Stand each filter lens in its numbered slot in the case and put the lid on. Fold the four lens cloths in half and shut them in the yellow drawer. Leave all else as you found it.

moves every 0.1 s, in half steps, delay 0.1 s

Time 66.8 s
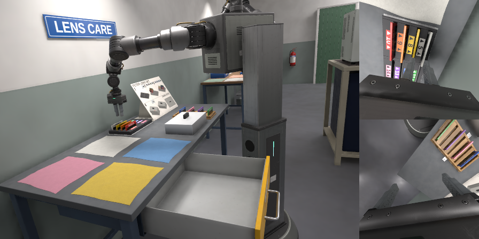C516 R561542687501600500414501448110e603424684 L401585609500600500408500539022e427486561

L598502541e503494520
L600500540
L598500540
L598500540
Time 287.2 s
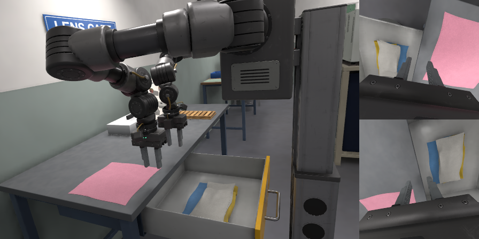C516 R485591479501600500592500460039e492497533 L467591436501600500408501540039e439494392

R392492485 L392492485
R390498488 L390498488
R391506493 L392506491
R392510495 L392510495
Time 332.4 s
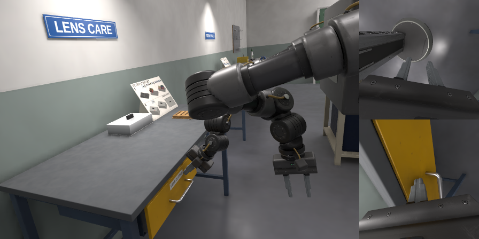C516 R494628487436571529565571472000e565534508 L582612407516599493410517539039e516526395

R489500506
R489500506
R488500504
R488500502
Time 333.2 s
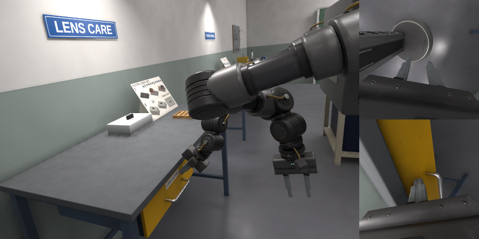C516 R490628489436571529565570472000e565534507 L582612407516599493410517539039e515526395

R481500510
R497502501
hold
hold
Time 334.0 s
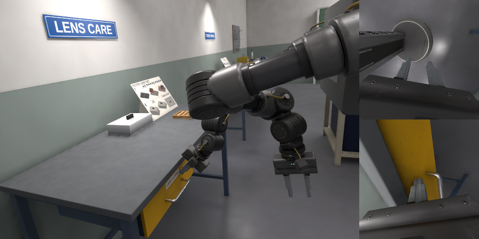C516 R490628489435571529565571472000e565534507 L582612407516599493410517539039e515526395

R544484481
R562480473
R562480473e506496522
R555484477e505498515
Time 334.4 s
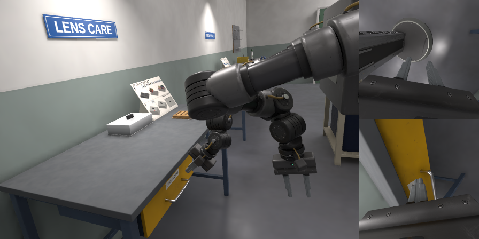C516 R499625485435571529565571472000e566533511 L582612407516599493410517539039e515526395

R542486482
R523494490500500500500
hold
hold
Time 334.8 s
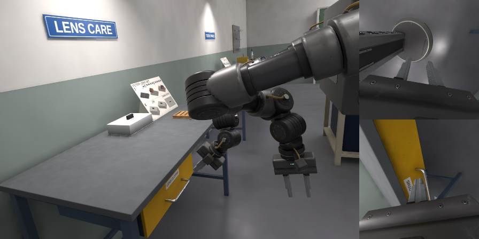C516 R506623482435571528565571472000e567533513 L582612407516599493410517539039e515526395

hold
hold
R517492500499500497540 L498498499500500500540
R535484499497500492540 L494498498500500500540
R558474500494500487540 L493496497500500500540
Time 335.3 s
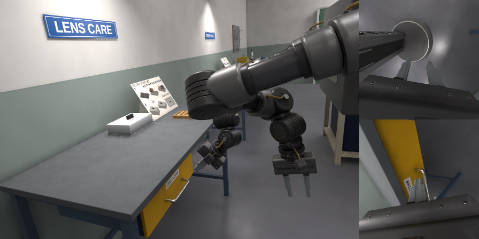C516 R508622482436571528566570472002e567533514 L581612407516599493410517539040e515526395

R570468498493500484540e518504535 L491496496500500500540
R577464501493500484540e517502533 L489496496500500500540
R577462501493500484540e509494521 L489496496500500500534
R578462499493500484540e496476511 L487496495
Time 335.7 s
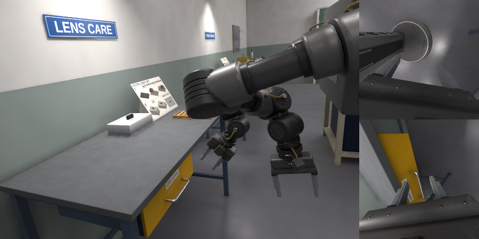C516 R522616482443579524572562469060e570534521 L579611407516599493410517539097e514525392

R578462499494500483540e478450500 L489496496
R575464500494500483529e471430491 L489496496
R577464501494502483500e470422490 L490494494
R573466501496502483500e469420485 L489494496
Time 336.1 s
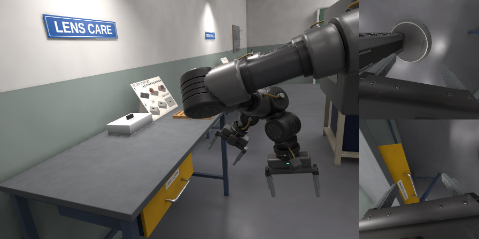C516 R537609481452585520578552466110e568526523 L577611406516599493410517539110e513524390

R566470501495500485500e474422483 L491496496
R554476500496500488500e477430482 L493498497
R540482501497500490500e484446485 L495498496
R522490500e491468485
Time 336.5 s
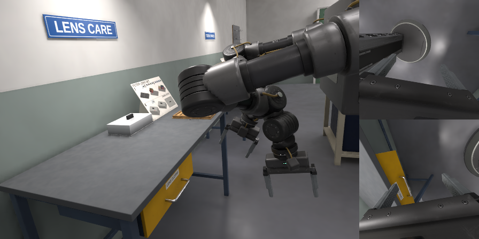C516 R549603481459590517582544465110e563511520 L575610405516599493410517539110e512522387

R508496501
hold
hold
hold
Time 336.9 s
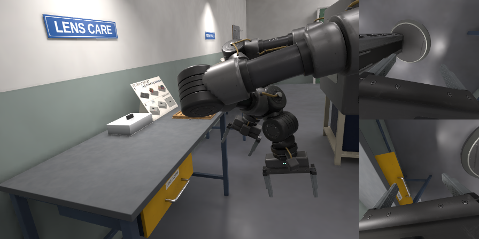C516 R551602482461590517583543465110e562507519 L575610405516599493410517539110e511522387

L500500500
hold
hold
hold
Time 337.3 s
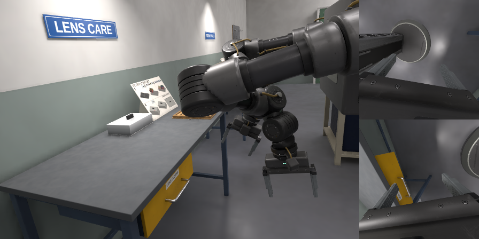C516 R551602481461590517583543465110e562507519 L575610405516599493410517539110e511522387

hold
hold
hold
hold
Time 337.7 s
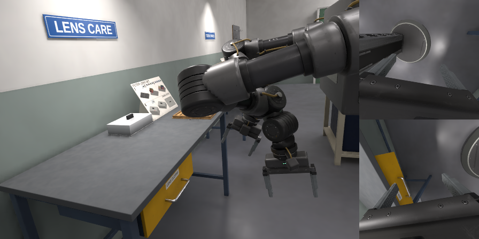C516 R551602482461590517583543465110e562507519 L575610405516599493410517539110e511522387

done
